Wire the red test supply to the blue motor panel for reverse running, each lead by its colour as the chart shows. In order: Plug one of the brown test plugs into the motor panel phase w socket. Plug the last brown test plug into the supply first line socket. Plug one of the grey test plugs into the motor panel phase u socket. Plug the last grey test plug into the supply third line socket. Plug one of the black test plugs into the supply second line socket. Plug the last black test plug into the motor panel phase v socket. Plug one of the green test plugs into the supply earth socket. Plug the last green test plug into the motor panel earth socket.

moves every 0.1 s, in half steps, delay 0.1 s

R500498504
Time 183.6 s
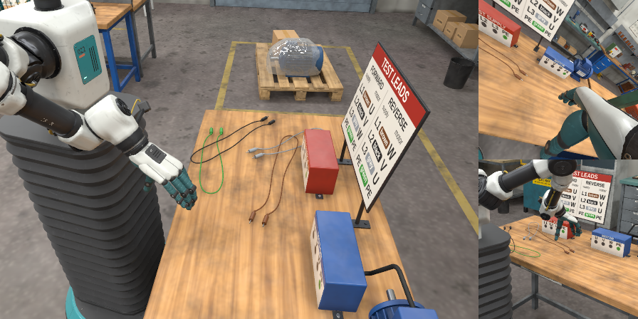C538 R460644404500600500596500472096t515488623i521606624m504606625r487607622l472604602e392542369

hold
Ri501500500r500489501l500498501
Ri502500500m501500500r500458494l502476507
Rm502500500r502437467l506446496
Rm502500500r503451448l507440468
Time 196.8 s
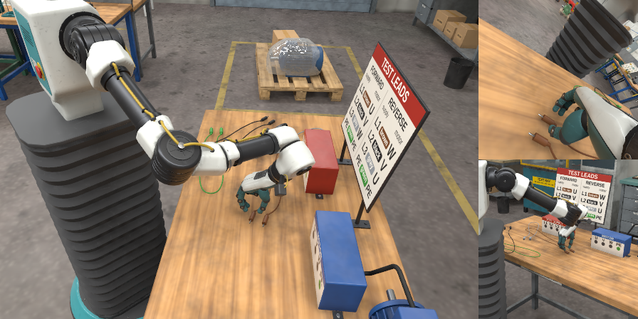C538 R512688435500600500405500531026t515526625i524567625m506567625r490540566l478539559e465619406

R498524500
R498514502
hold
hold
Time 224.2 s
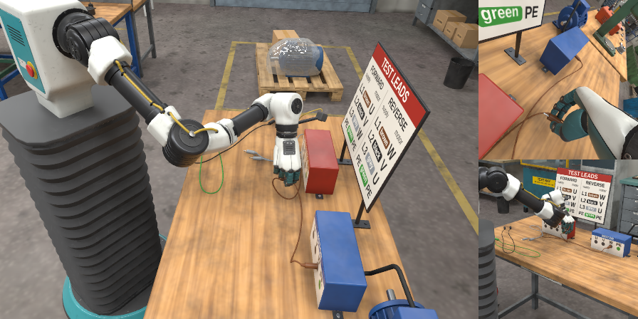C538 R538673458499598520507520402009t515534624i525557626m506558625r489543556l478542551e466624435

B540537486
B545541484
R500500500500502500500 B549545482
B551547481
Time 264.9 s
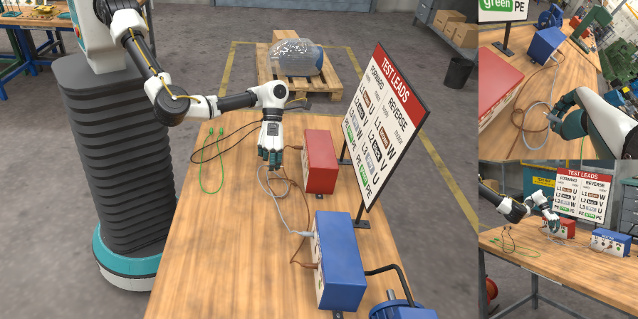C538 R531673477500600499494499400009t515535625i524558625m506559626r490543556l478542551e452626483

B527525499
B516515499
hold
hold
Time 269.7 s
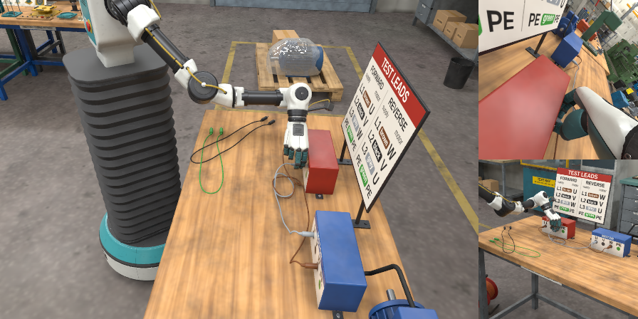C538 R551681484500600500495500400009t514535625i524559625m506559626r490543556l478542551e470630517

hold
R500496502t502507498i499496499m500496499
R496496500t500501500i500500501m500499500
R492498500500502500500t500498500i500502500m500502500
R486500502t500497500i500503500m500503500
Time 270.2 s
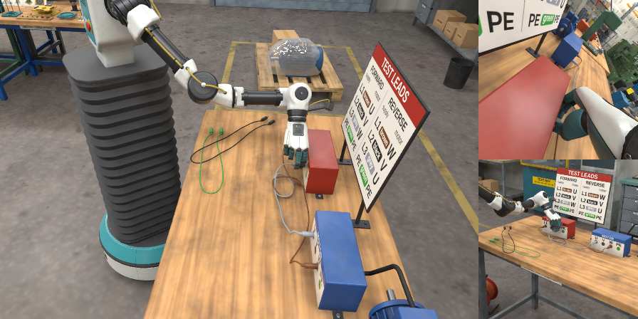C538 R550681484501600500496500400011t514534625i524560626m506560626r490543556l478542551e469630516

R482502504500504500500
R480502502m500501500
R486500502500502500500r500498502l500499501
Rt501500499i500499499m500500499r500498506l501498505
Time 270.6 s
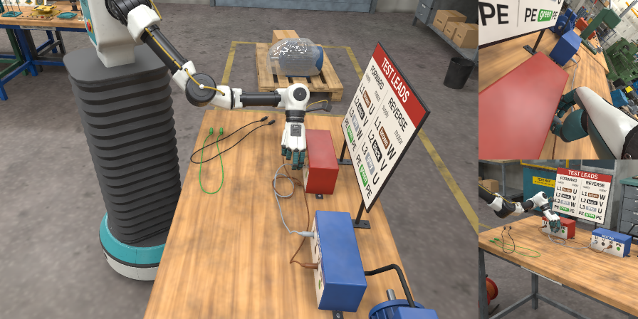C538 R548682484501600500494500400016t514532625i524562626m506562626r490543556l478542551e467631514

Rr500500505l500499504
Rt501500500r500500503l500499503
Rr500500502l500500502
Rt501504500i500496500m500495500r500499505l501499504
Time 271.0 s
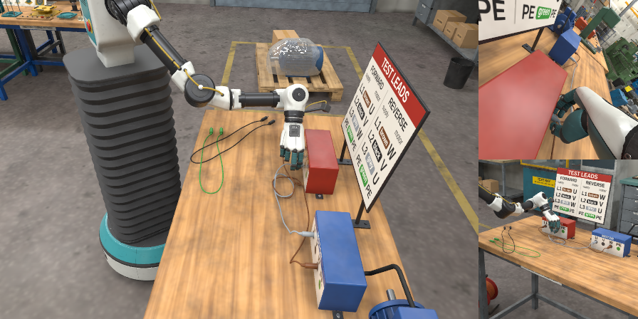C538 R548682484500600500494500400015t515531624i524561625m506562625r490541562l478540556e467631514

Rt500505500
Rt500505500i500496500m500495500
Rt500499500i500501500m500495500
Rm500495500
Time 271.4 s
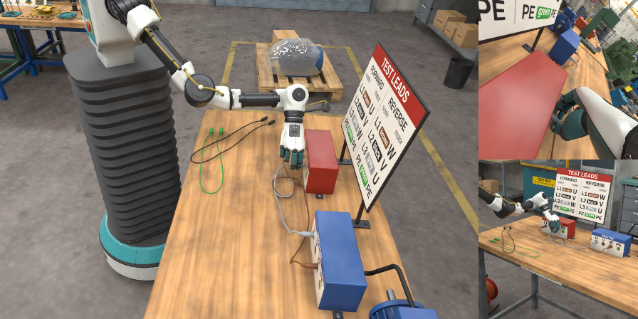C538 R548682484500600500494500400010t515533625i524560626m506557626r490540566l479539559e467631514

Rt501507498i499496499m500499499
Rt501516496i499493498m500498498r500500498l500501498
Rt502522493i498490497m500495496r500500497l501500497
R500496502500504500500m499492496r500500497l501500497
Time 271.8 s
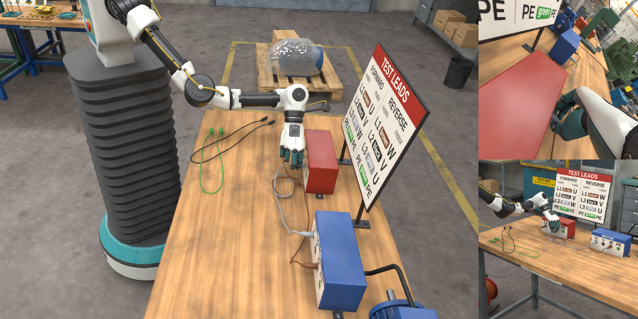C538 R548682484500600500494500400007t515536624i524559626m506557625r490540564l479539557e467631514

R506494502500508500500i498489497r500500497l501501498
R512494504500512500500r500500497l501500498
R518494506500514500500t503519493m500491496r500500497l500500498
R520494508500514498500
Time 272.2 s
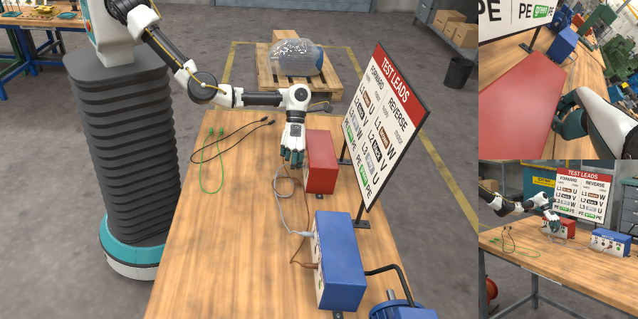C538 R548682484499600500487500401007t512536624i524558626m506557625r490540561l479539555e471630519

R522494508500512498500t505520493i498490496r500501497l500500498
R518494508500510498500
R518494508500508498500
R514494506500506498500i498489496r500501498l500501499
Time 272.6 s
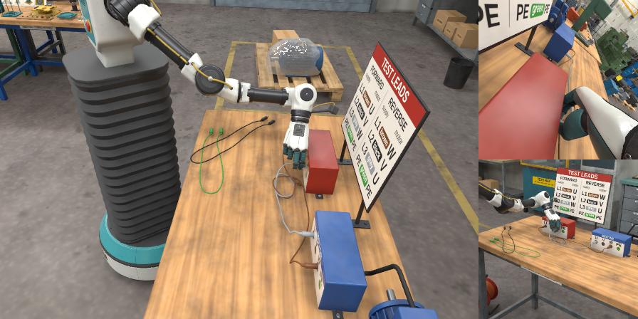C538 R551682484499600500479500402006t510537624i524558626m506558626r490541558l479539553e476626524

R514492506
R514492506500502496500
R514492504r499501499l500501499
R510492504500496496500
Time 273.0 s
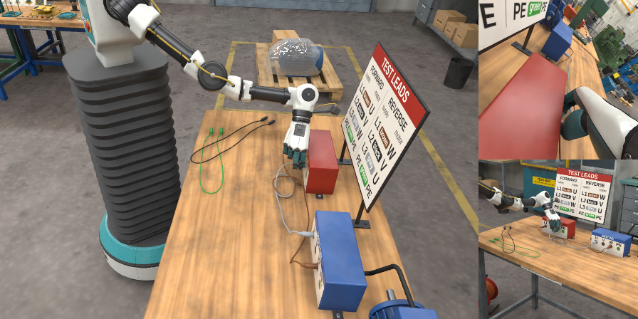C538 R551682484499600500476500403006t509537624i524558626m506558626r490542557l478541552e478624526

R504494502500488496500
R496494502500484496500
R492496502500482498500
R490496502500486498500
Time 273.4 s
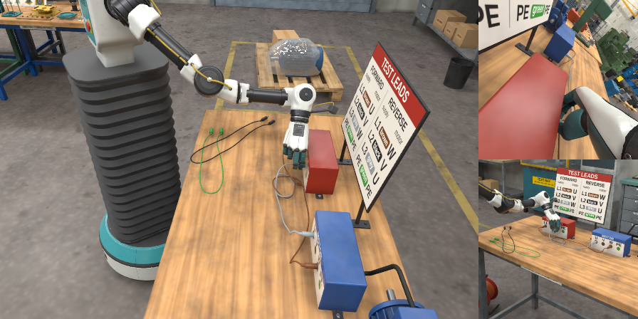C538 R550682484500600500484500401006t511536624i524558626m506557626r490542556l478541551e473629521

R492496504
R494496504500496500500
hold
hold
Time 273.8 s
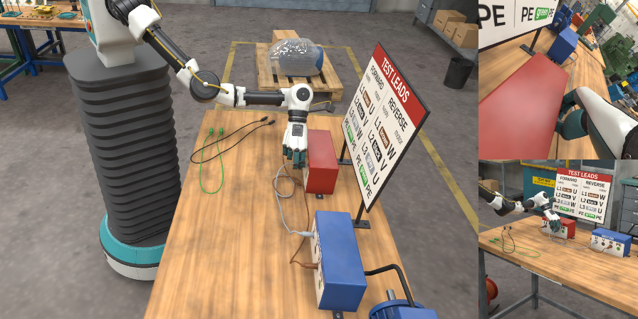C538 R550682484500600500488500401007t512536624i525559626m507557626r490542556l478541551e471630518

R494494502r500501500
R494492502t504512496i498493497m499495497r500500502l500500501
R488482502t503500499i499502499m500504499r500499504l501499503
R482468506t502491500i499507499m500509499r500499506l501498507
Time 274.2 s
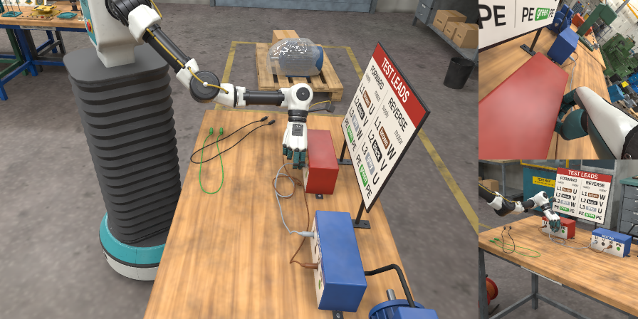C538 R549681484500600500488500401009t514536624i524561626m506559625r490542558l478541552e470630518

R476448526500492500500t501490500i500507499m500510500r500499504l500499504
R474442556500480500500t500491501i500506500m500507501
R478460598500464500500t500496500i500502500m500502500r500500502l500500502
R485484632500452500500t500499500r500500502
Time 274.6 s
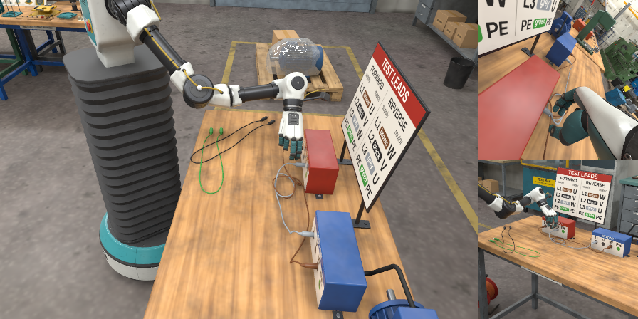C538 R546672493501600499499499400026t515526624i524568625m506568625r490541563l478540557e464633512

R489504656502446502500r500500502
R491508662500444502500r500500502l501500501
R487510660500446500500
R481510656500446500500r500499501
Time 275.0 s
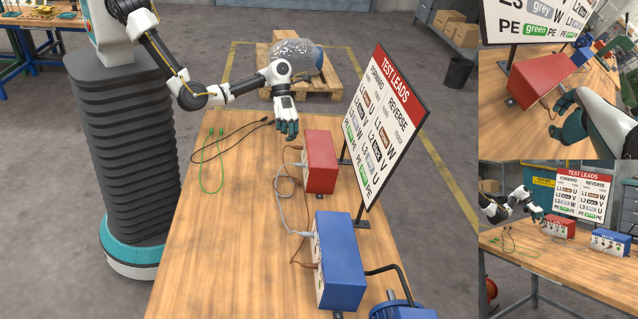C538 R544674522500600499534499406026t515526624i524567625m506567625r490541565l479539559e459643525

R475510656502448500500
R469510656502448500500
R463510648502452500500
R459510636500456500500
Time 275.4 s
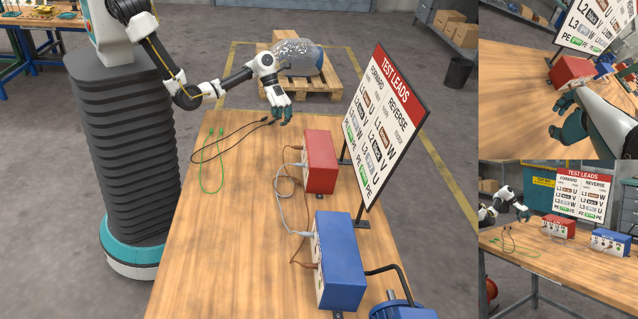C538 R539676551500600500562500422026t515526624i524567625m506567625r490540566l479539559e450651544

R462510604500468500500
R472506568500480498500
R484502532502490498500
hold
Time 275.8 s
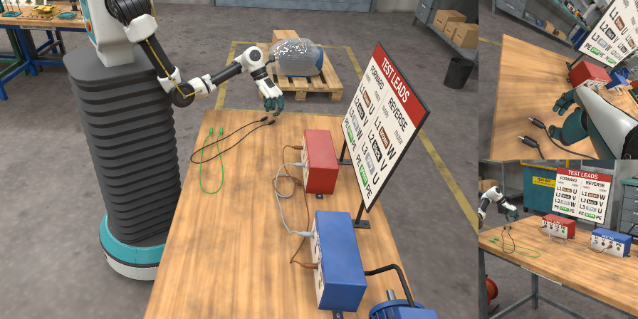C538 R533678566501600499574499433026t515526624i524567625m506567625r490540566l479539559e443654555

hold
hold
hold
R500510506
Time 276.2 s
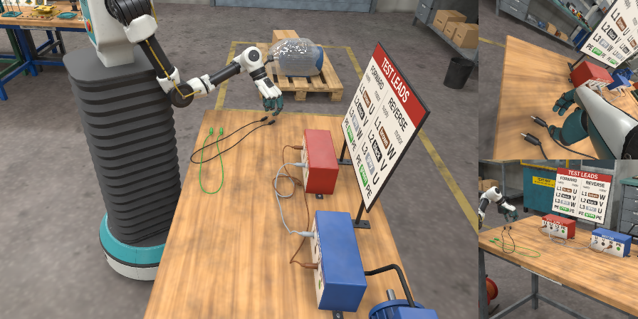C538 R533678566501600500575500433026t515526624i524567625m506567625r490540566l479539559e443654555

R502524508498500502500
R504542510
R506550510500502502500
R504550508
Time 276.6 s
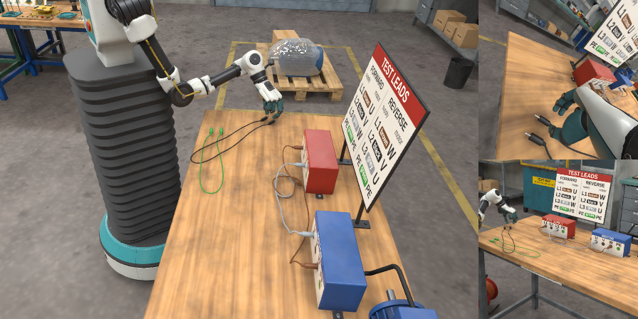C538 R534685567499600499574500433026t515526624i524567625m506567625r490540566l479539559e442654556

R500542504
R498528502
R498516500
R498504500
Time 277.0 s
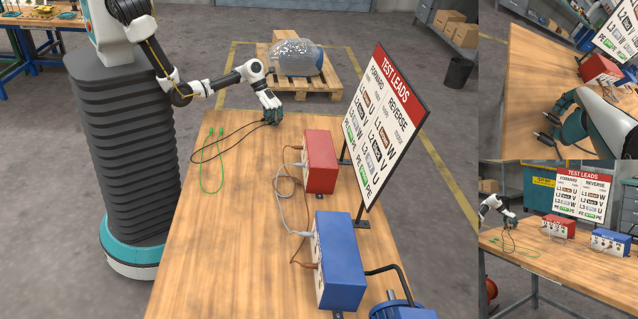C538 R535692568499600500574501433026t515526624i524567625m506567625r490540566l479539559e442654556

hold
hold
hold
R498498502
R500500502
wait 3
Rt501505500i500496500m500496500
R498500502
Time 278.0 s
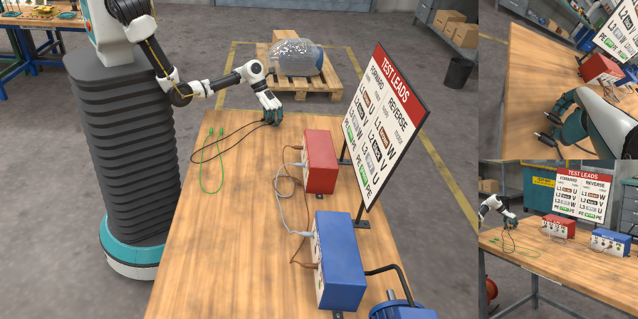C538 R535692568499600500574501433026t514526624i524567625m506567625r490540566l479539559e442654556

Ri500496500m500496500
Rt500505500i500496500m500496500
Rt500505500i500496500m500496500
Rt500505500i500496501m500496501
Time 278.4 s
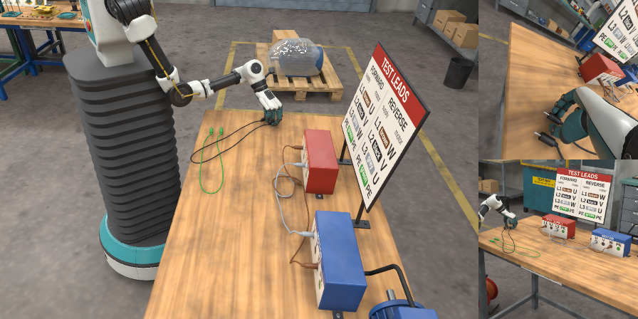C538 R535692568499600500574501433016t515530625i524562625m506561625r490540566l479539559e442654556

Rt500506499i500496500m500496500
Rt500506500i500495500m500495500
Rt501503499i499498499m500499499
Rt501508497i499497498m500497498r500500499
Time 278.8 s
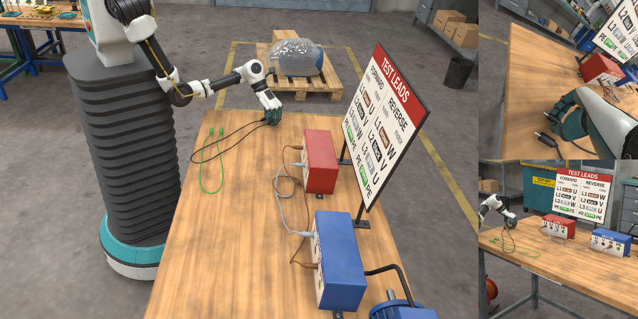C538 R535692568500600500574500433010t514532625i524558626m506558626r490540566l479539559e442654556

Rt502513495i499494497m499495497r500500497l500500497
Rt502515495
R498492500m500494498r500500497
R498478500r500500497l501501498
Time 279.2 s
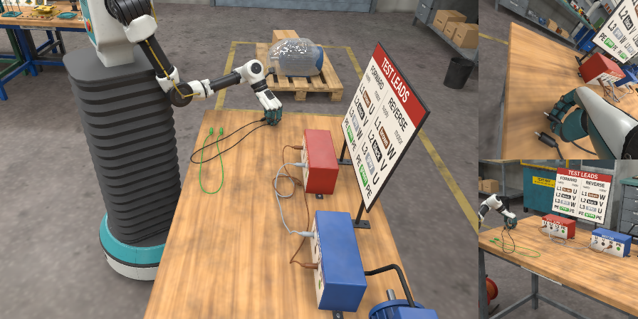C538 R535692568499600500574501433009t515534624i524558625m506558625r490540563l479539556e442654556

R498454492500504500500l501501498
R498426476500510500500t501513496m499494497r500500497l501501498
R500424440502522502500l500500498
R500446398506536506500r500501497l500500498
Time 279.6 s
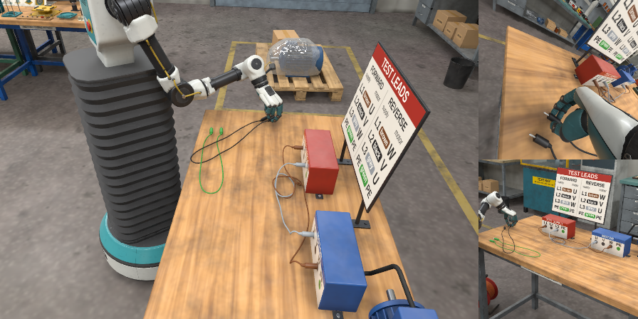C538 R535683565499600500571501430009t515534624i524558625m506558625r490540560l479541554e445653553

R499472364508548508500
R497484348510554508500r500501498l500501498
R497484346510556506500
R495482348510556506500
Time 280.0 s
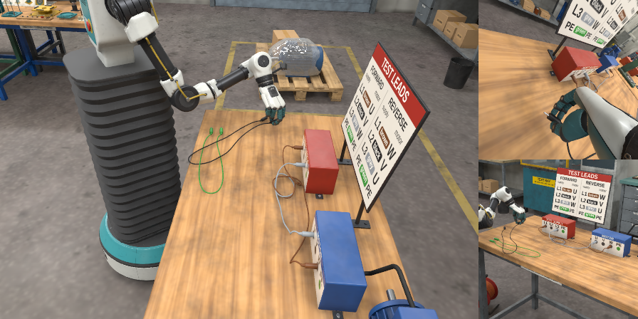C538 R535678541496600507547508412009t515534624i524558625m506558625r490541557l478541552e452649530

R495482350510554504500r500501499
R495484352510554504500
R505492356510552502500
R521508370510548502500
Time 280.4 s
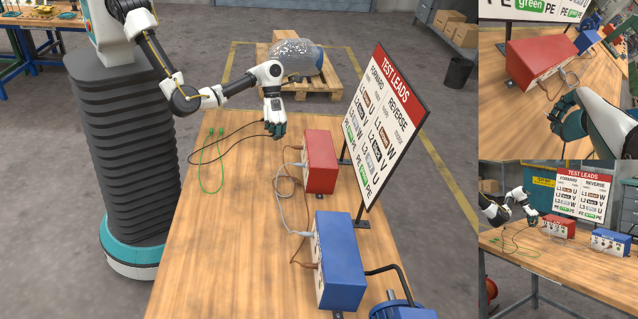C538 R535676513498599515514515402009t515534624i524558625m506558625r490542556l478541551e456635504

R534520402508536500500
R538524446504520500500
R528518482
R514510502
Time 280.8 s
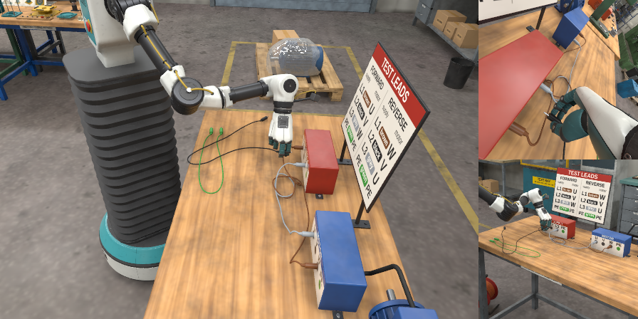C538 R541680496501598520493520402009t515534624i524558625m506558625r490542556l478541551e461630504

hold
hold
hold
R510498500500494496500
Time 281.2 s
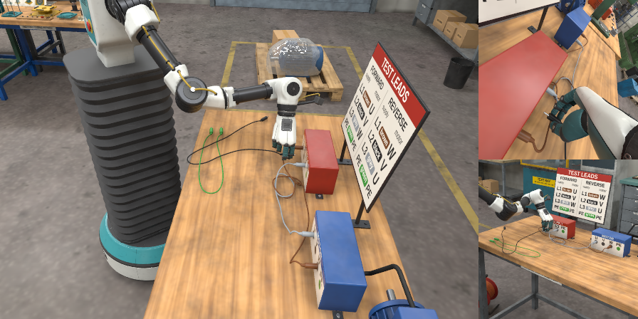C538 R542681496501598519493519402009t515534624i524558625m506558625r490542556l478541551e461631505

R522500500500488494500
R530498500
R528498502
R522496502
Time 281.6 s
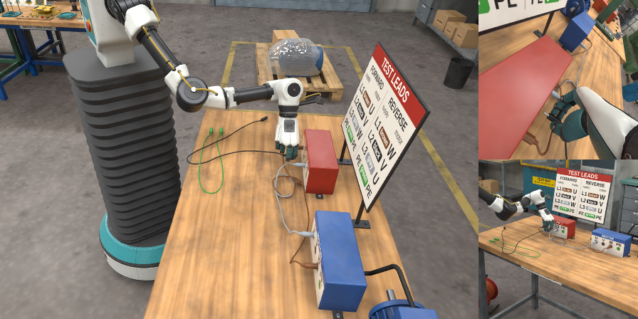C538 R546681496502598520499520402009t515534624i524558625m506558625r490542556l478541551e464631509

R516496502
R512494500
R510496500
hold
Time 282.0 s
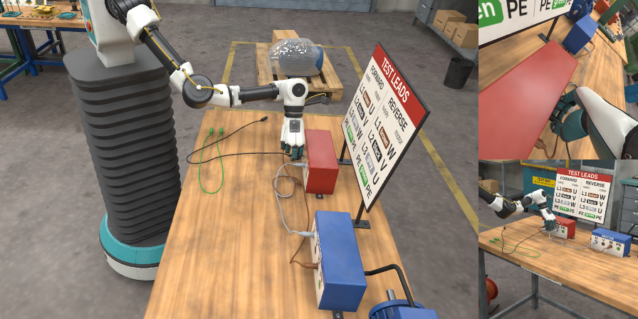C538 R550681496502598520499520402009t514534624i524558625m506558625r490542556l478541551e467631512

hold
hold
R504494504
R508494504
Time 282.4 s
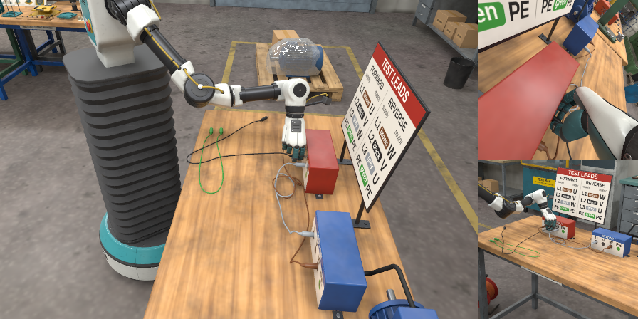C538 R550681496502598519499519402009t514534624i524558625m506558625r490542556l478541551e467630513

R510494506
R510494504
hold
hold
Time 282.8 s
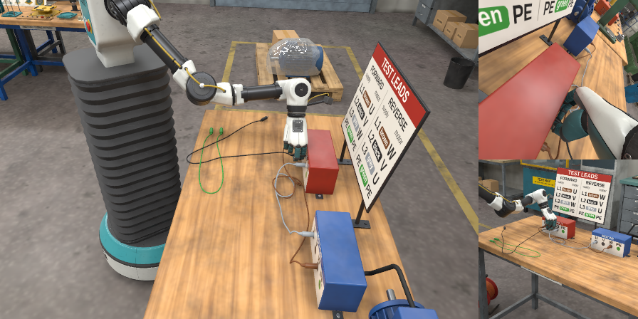C538 R552681496502598519499519402009t514534624i524558625m506558625r490542556l478541551e469630515

hold
R500496502t501510497i499494498m500496498r500501500
R496498500t500503499i499498499m500499499
R490498500500504500500t500499500i500501500m500501500r500499500
R484500502500506502500t500498500i500502500m500502500r500499500
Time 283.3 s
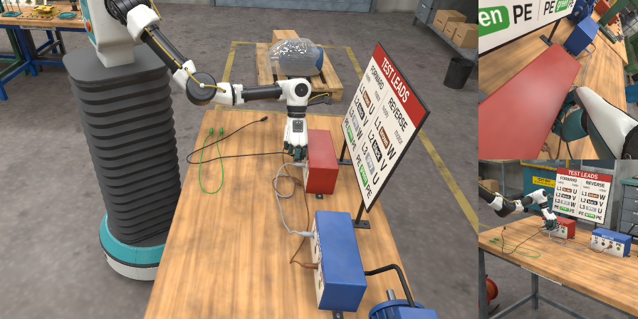C538 R551681496502598519498519402011t515533624i524559625m506559625r490542556l478541551e468630514

R480502504500508502500m500501500
R480502504500506502500
hold
R492496502t500501500m500501500r500499502l500499501
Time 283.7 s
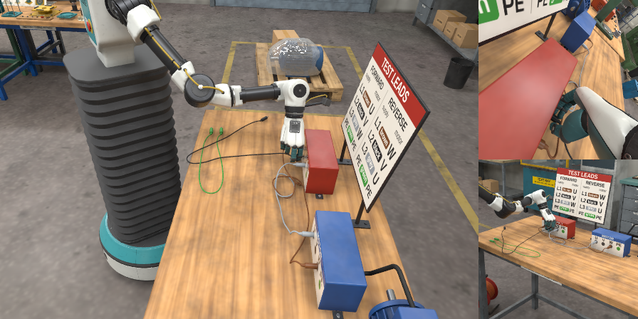C538 R549682496502598519494519402013t515532624i524561625m506560625r490542556l478541551e467631513

Rr500500504l500499503
Rm500501500
Rr500500502l500500502
Rt500505500i500496500m500496500r500499507l501499506
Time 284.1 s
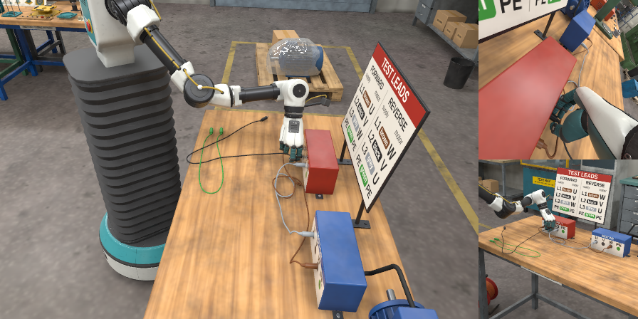C538 R548682496502598519494520402013t515532624i524561625m506561625r491541560l478540554e467631513

hold
Rt501500500i499500500m500496500
Rm500496501
Rm500496501
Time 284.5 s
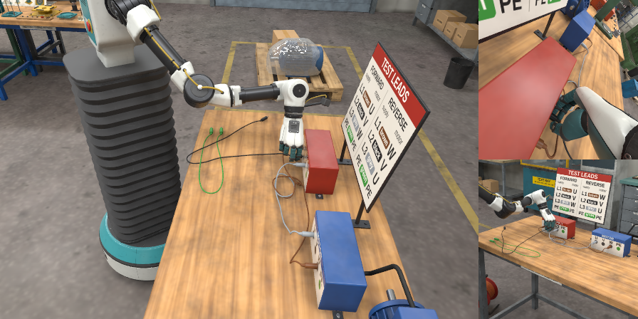C538 R548682496502598519494520402011t515533625i524560625m506556625r491540566l479539559e467631513

Rt500504499i500498499m500500499
Rt501512497i500495499m500498497r499500498l500500499
Rt502518494i499492498m500495496r499500497l500500497
R500496502500504500500m500493497
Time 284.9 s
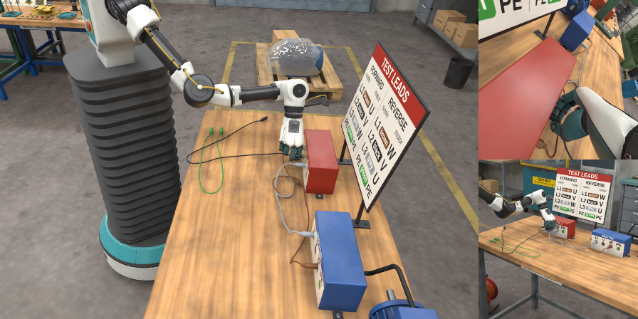C538 R548682496501598519494520402008t515535624i524559625m506556625r490540565l479539558e467631513

R506496502500510500500t502516494r500500497l501500497
R512494504500514500500i498492497r500500497
R518494506500516498500t503518494i498491497m499492496l501501498
R520494506500514498500m499491496r500500497l500500498
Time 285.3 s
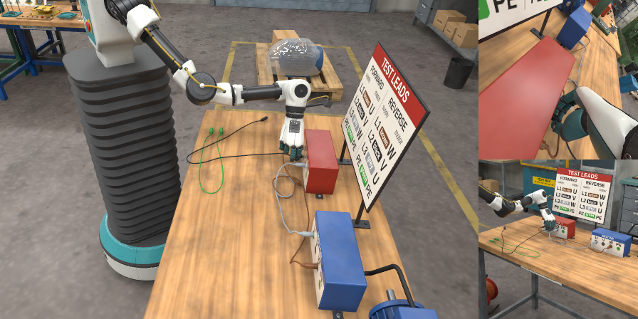C538 R549682496502598519486520403007t513536624i523559625m507557625r490540561l479540555e470630517

R522494506500512498500l500500498
R520494506500510498500t506518494i499491497r500501497l500500498
R520492506500508498500
R520492506500506496500
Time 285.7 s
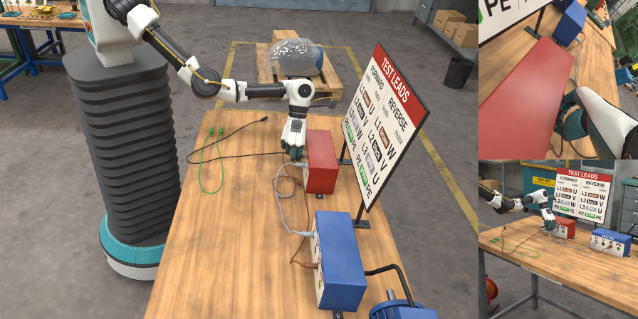C538 R550682497503598519479520404006t509537623i523559625m506558626r490541558l479540553e473628521

R520492506r500501498l500501499
R514494504500502498500
hold
R510494504500496496500m499489495r500501499l500501499
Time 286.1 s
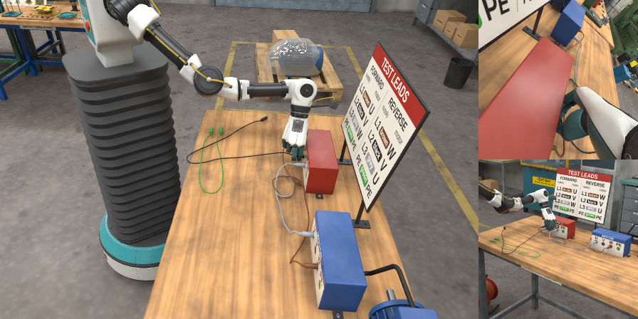C538 R551682496503598519477520405006t509537623i523559625m506558626r490542556l478541552e475627522

R504494504500490496500
R496496502500484496500
R492498502500482498500
R490498502500486498500
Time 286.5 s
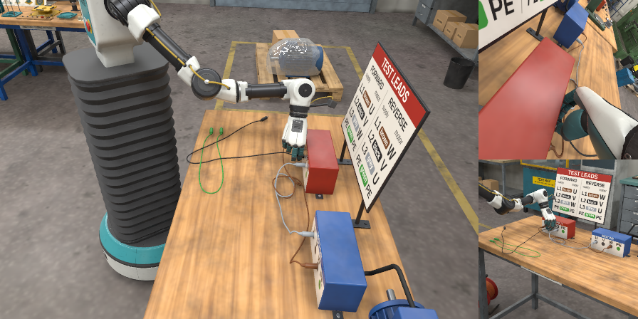C538 R551682496503598520485520403006t511537623i523559626m506558626r490542556l478542551e471629518

hold
hold
hold
R494496502
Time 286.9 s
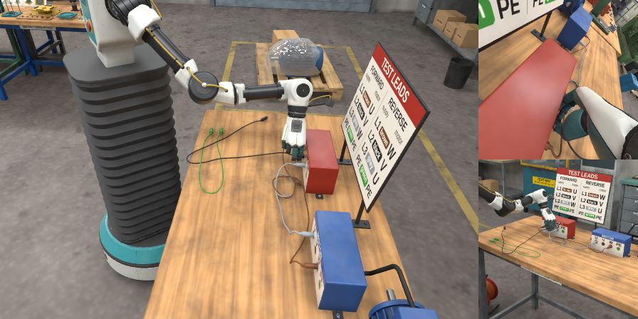C538 R551682497503598520488520403007t512537624i524559626m506557626r490542556l478542551e470630516

R492494502t504511497i499494498m500495497r500499502l500499501
R488482502t503499500i500502499m500503499r500498506l501498505
R482468506500498500500t502491501i500507500m500509500l500499505
R476450526498490500500t501489501i500507500m500510500l501499507
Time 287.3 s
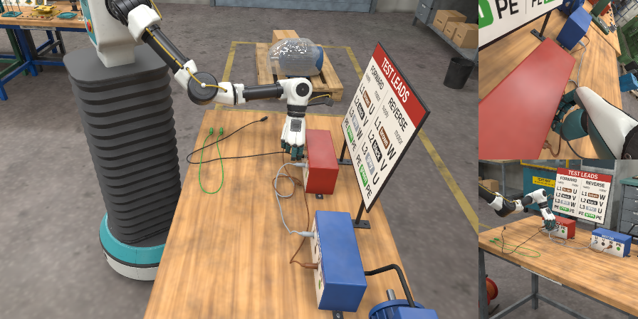C538 R549680497503598520488520403013t515534624i524563625m506561625r490541561l478540555e468630514

R470442554496480500500t500491500r500500502
R470460596492466500500t500497500m500503500r500500502l501499503
R475484626490454500500r500500502
R479504650490446500500m500499500r500500502
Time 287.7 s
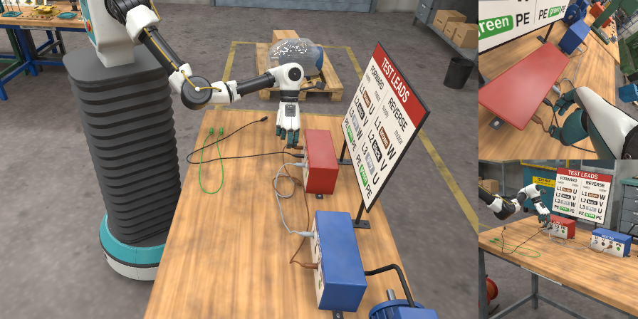C538 R544673511500599516507516401027t515526625i524568626m506568625r490540564l479539559e463635515

R477508654488444500500i500499500r500500502
R473508652488444498500r500500502
R467508650490444496500
R459508648492446494500
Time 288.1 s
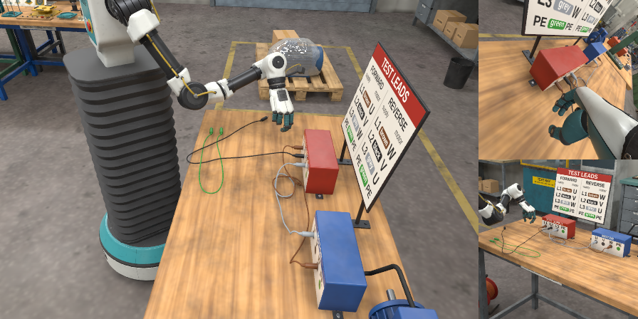C538 R540674539497600508541508409026t515526625i524567626m506567625r490540566l479539560e456647535

R453510644492448494500
R445512638492452494500
R443512624492458494500
R450508594496468494500
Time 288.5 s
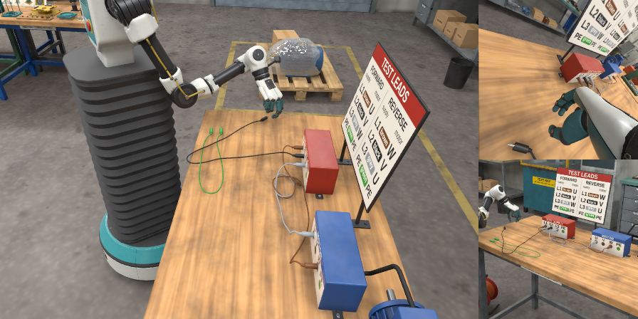C538 R530677564499600501567502426026t515526625i524567626m506567625r490540566l479539560e443654555

R462506560498480496500
R480502528500490498500
R492500510
hold
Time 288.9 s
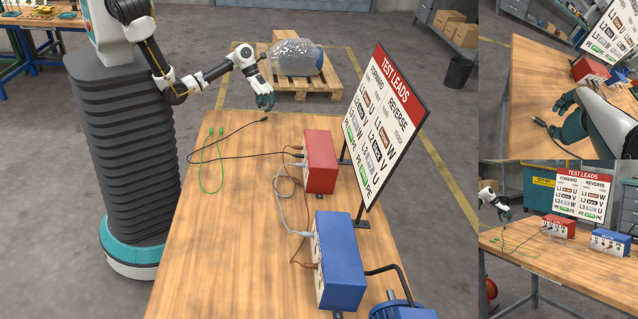C538 R526678572500600500574500433026t515526625i524567626m506567625r490540566l479539560e436655561

hold
hold
R498510506
R502524508500502500500
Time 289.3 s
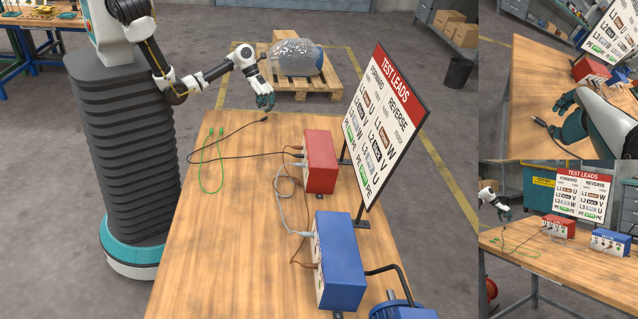C538 R526678573500600500574500433026t515526625i524567626m506567625r490540566l479539560e436655561

R502544510
R504550510500504500500
R502550508
R502540504
